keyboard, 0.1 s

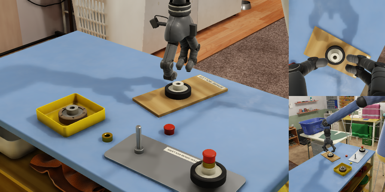R 86 582 1237, 0 100 0, 50 0 87, 47, tips 0 -35 158, 15 34 161, -15 34 161. Base. Camera 654, -1 47 88, 100 2 0

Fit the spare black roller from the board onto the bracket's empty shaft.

> a1 f2 s1 x1 thumb 0 2 0 index 0 -2 0 middle 0 -2 0
